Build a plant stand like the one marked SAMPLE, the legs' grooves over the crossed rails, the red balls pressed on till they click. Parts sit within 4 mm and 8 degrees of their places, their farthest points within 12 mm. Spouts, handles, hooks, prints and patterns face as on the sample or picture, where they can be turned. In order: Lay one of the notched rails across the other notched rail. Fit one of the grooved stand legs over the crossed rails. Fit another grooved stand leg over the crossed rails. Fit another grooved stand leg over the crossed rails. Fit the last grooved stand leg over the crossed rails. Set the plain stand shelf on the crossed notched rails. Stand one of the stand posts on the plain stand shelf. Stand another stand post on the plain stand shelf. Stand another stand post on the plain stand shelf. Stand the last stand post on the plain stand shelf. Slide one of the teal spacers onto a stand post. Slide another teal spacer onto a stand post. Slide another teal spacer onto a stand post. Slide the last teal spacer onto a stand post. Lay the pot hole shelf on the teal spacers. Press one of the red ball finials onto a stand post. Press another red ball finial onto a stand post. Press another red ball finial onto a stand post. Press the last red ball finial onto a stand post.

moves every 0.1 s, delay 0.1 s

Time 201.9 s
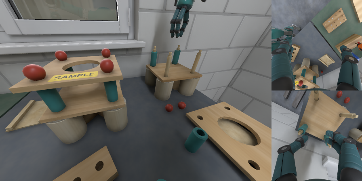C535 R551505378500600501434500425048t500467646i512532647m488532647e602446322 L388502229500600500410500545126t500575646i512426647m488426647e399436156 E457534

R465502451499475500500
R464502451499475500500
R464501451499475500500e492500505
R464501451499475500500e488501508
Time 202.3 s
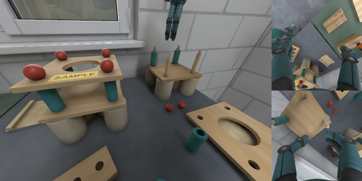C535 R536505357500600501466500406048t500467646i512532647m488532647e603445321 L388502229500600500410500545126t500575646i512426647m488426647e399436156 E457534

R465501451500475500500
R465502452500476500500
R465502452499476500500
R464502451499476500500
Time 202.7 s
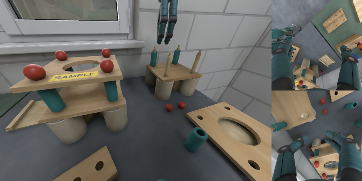C535 R521505335500600501502501400048t500467646i512532647m488532647e596447326 L388502229500600500410500545126t500575646i512426647m488426647e399436156 E457534

R465501452499476500500
R465501452499476500500e454510517
R464501451499475500500
R465501452500476500500
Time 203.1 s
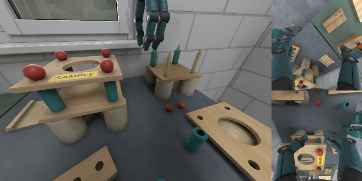C535 R506506314500600500538500407048t500467646i512532647m488532647e578452334 L388502229500600500410500545126t500575646i512426647m488426647e399436156 E457534

R467502455500477501500
R472503463499481501500
R479505471499485500500
R487508483500491500500
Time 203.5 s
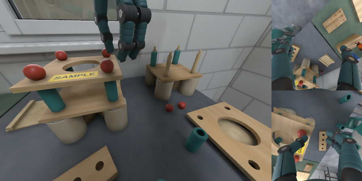C535 R492507294500600500567500425048t500467646i512532647m488532647e554456337 L388502229500600500410500545126t500575646i512426647m488426647e399436156 E457534

R494511492
R498508497499499500500
hold
hold
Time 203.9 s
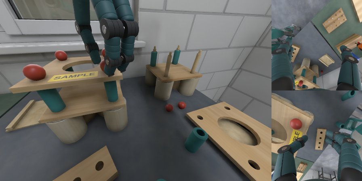C535 R489510289500600500573500431048t500467646i512532647m488532647e547459336 L388502229500600500410500545126t500575646i512426647m488426647e399436156 E457534

B499500499
B492503495
R501500500 B479508487
B465514478
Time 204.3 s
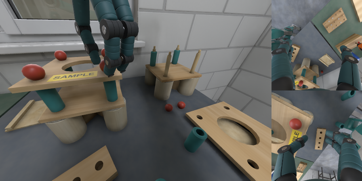C535 R489510289500600499573499431048t500467646i512532647m488532647e548459336 L388502229500600500410500545126t500575646i512426647m488426647e399436155 E457534

B454519471
B448521467
B448521466
B453519470
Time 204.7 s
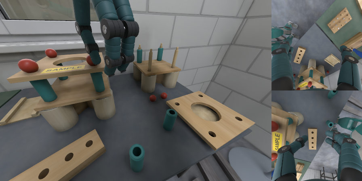C535 R489510289500600500573500431048t500467646i512532647m488532647e547459336 L388502229500600500410500545126t500575646i512426647m488426647e399436156 E457534

B463515476
B476509484
R498501503500500500500 B490504493
hold
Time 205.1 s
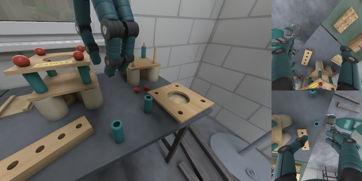C534 R489510289500600500573500431048t500467646i512532647m488532647e547460337 L388502229500600500410499544126t500575646i512426647m488426647e399436157 E457534

hold
hold
hold
hold
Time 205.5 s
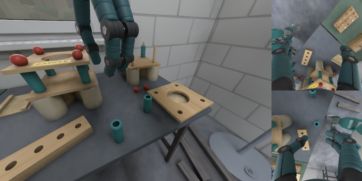C535 R489510289500600500573500431048t500467646i512532647m488532647e548459336 L388502229500600500410500545126t500575646i512426647m488426647e399436155 E457534

hold
hold
hold
hold
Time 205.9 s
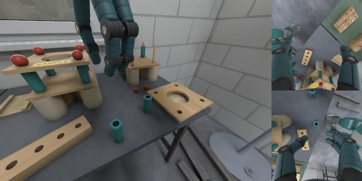C535 R489510289500600500573500431048t500467646i512532647m488532647e547459336 L388502229500600500410500545126t500575646i512426647m488426647e399436155 E457534

R500506500
R500514500
R500525500
R500535501
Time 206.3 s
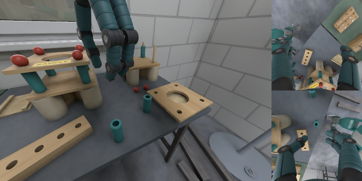C535 R489513289500600500573500431048t500467646i512532647m488532647e547461336 L388502229500600500410500545126t500575646i512426647m488426647e399436156 E457534

R500545501
R500550501500501500500
R500547500
R500540500
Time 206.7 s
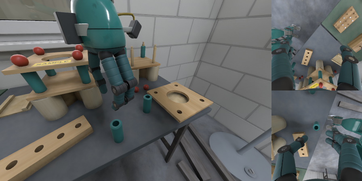C535 R489531290500600500572500431048t500467646i512532647m488532647e548472336 L388502229500600500410500545126t500575646i512426647m488426647e399436156 E457534

R500529500
R500518500
R500508501
hold
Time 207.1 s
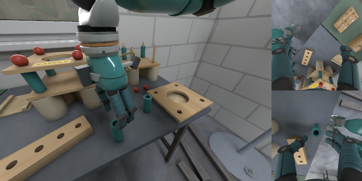C535 R489545290500600500572500431048t500467646i512532647m488532647e549480335 L388502229500600500410500545126t500575646i512426647m488426647e399436156 E457534

R500500500
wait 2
R499505500
R498511500t500505500i500495500m500496500
R498517499t500512500i500487500m500488500
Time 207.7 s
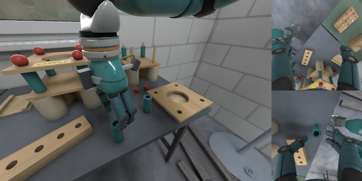C535 R489546290500600500572500431048t500467646i512532647m488532647e549481335 L388502229500600500410500545126t500575646i512426647m488426647e399436156 E457534

R499521499t500512500m500488500
R500520500i500496500m500492500
R500514500t500511497i500491498m500492498
R500508500t500511496i500491497m500493498
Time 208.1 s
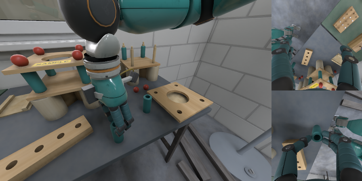C535 R488554290500600500572500431027t500477646i512522647m488522647e548485334 L388502229500600500410500545126t500575646i512426647m488426647e399436156 E457534

Rt500512495i500488496m500491497
Rt500513495m500490497
Ri500488496
Rt500514495m500490497
R500500500t500515495i500487496m500489497
R500494501500501500500t500516494
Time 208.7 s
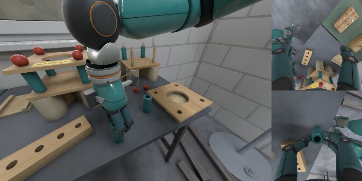C535 R488556290500600500572500431024t500479645i512520646m488520646e548486334 L388502229500600500410500545126t500575646i512426647m488426647e399436156 E457534

R501488503500502500500t500517494i500486496m500488497
R501483513500506501500
R503480525500510500500t500518493i500484495m500486495
R504475536500515500500
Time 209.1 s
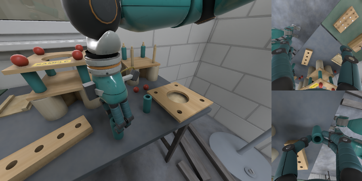C535 R488551292499600500569500428024t500479645i512521647m488521647e550484335 L388502229500600500410500545126t500575646i512426647m488426647e399436156 E457534

R504471544500519500500t500519492i500483494m500485494
R505468548500521500500
R505467549500521499500t500521491i500482493m500484494
R505467549500521499500
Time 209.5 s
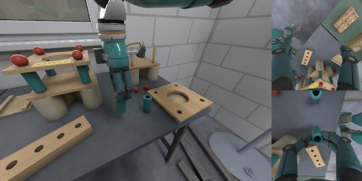C535 R490539310499600500548500412024t500479645i512521647m488520646e560474337 L388502229500600500410500545126t500575646i512426647m488426647e399436155 E457534

R505467550501522500500t500523490i500481493m500483494
R505467550501521500500
R505466551500521500500t500524489i500479492m500482493e507480499
R505467550500522500500
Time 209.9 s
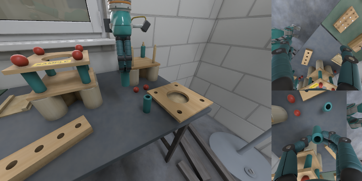C535 R492525332500600500518500402024t500480645i512520647m488520646e567465337 L388502229500600500410500545126t500575646i512426647m488426647e399436156 E457534

R505468549501522500500t500526488i500478491m500480492
R505468549501521500500
R505467550501521500500
R505467550500521500500t500528487i500476491m500479492
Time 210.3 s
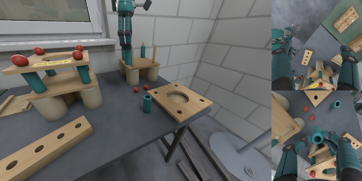C535 R494511354500600500485500401023t500480645i512520646m488520646e567458337 L388502229500600500410500545126t500575646i512426647m488426647e399436156 E457534

R505468549500521500500
R504471544501519499500t500529486i500475490m500477491
R503477537501516499500
R503485529501513500500t500529485i500475489
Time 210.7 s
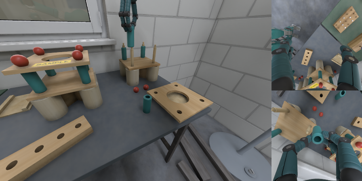C535 R496497374500600500456500410023t500480645i512520647m488520646e559454336 L388502229500600500410500545126t500575646i512426647m488426647e399436156 E457534

R502494521501509500500
R501505512501505500500t500529486
R500510505
R500508501
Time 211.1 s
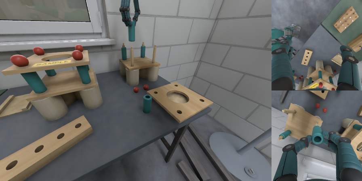C535 R496494384500600500443500418023t500480645i512520647m488520646e552452336 L388502229500600500410500545126t500575646i512426647m488426647e399436156 E457534

hold
hold
hold
hold
R501506501499500500500
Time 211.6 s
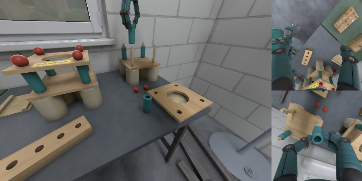C535 R496496384500600501443501418023t500480645i512520647m488520646e553453336 L388502229500600500410500545126t500575646i512426647m488426647e399436156 E457534

R501512501497500501500
R500515500
R500516500
R500520500e504506501
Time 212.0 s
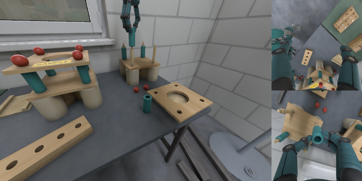C535 R497500384499600498443498418023t500480645i512520647m488520646e552455336 L388502229500600500410500545126t500575646i512426647m488426647e399436156 E457534

R500525500
R500531500
R500535501
R500535501
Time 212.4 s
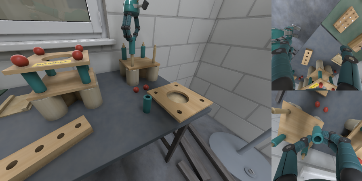C535 R497511384499600498443498418023t500480645i512520647m488520646e554460337 L388502229500600500410500545126t500575646i512426647m488426647e399436156 E457534

R500534500
R500526500
R500518500
R500509500
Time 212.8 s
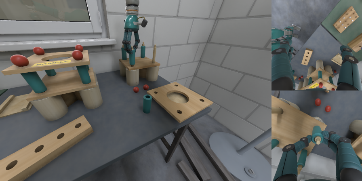C535 R497525384499600498443498418023t500480645i512520647m488520646e555466337 L388502229500600500410500545126t500575646i512426647m488426647e399436156 E457534

hold
hold
hold
hold
R501500500t500515494i500487495m500488496
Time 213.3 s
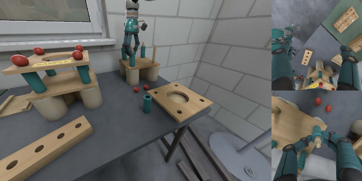C535 R497527384499600498443498418023t500480645i512520647m488520646e555467337 L388502229500600500410500545126t500575646i512426647m488426647e399436156 E457534

R500499500t500501500i500499500m500499500
R500499500t500499500i500501500m500501500
Rt500498500i500502500m500502500
Rt500497500i500503500m500503500
R500499500t500492500i500508500m500508500
R500493500t500490500i500510500m500510500
R500485500i500507500m500507500
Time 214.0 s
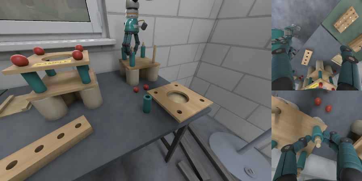C535 R497526384499600498443498418033t500475645i512525647m488525647e555467337 L388502229500600500410500545126t500575646i512426647m488426647e399436156 E457534

R500475500
R500467499
R500468499e500482500
R501473498500499500500e501484500
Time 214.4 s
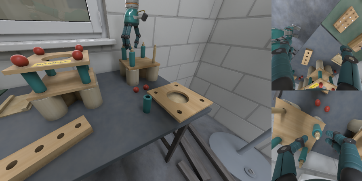C535 R497516384499600498443498418048t500467645i512532647m488532647e555463337 L388502229500600500410500545126t500575646i512426647m488426647e399436156 E457534

R503487492500497500500
R504498485500494500500
R508511474500489500500
R509515464501485500500
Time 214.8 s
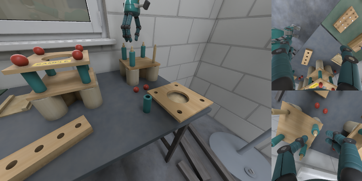C535 R498510381499600498447498415048t500467645i512532647m488532647e558459337 L388502229500600500410500545126t500575646i512426647m488426647e399436156 E457534

R512520455501482500500
R513523449500480500500
R514524446500479500500
R514525446500478500500
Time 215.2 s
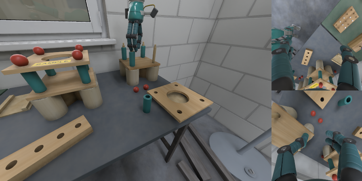C535 R503518363499600500470500404048t500467645i512532647m488532647e573461336 L388502229500600500410500545126t500575646i512426647m488426647e399436156 E457534

R514525445500478500500e523498493
R514524446499478500500
R514524447499478500500
R513527450500480500500
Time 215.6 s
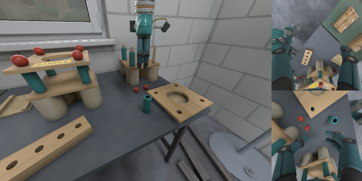C535 R509529339499600500503500400048t500467645i512532647m488532647e584461333 L388502229500600500410500545126t500575646i512426647m488426647e399436155 E457534

R510529462500485500500
R506530475499490500500
R503526487499494500500
R501518495
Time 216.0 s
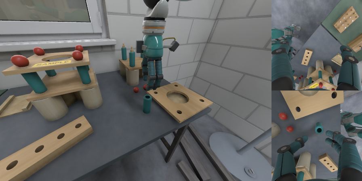C535 R514541322499600500526500403048t500467645i512532647m488532647e587465332 L388502229500600500410500545126t500575646i512426647m488426647e399436156 E457534

R500509499
R500503500
hold
hold
hold
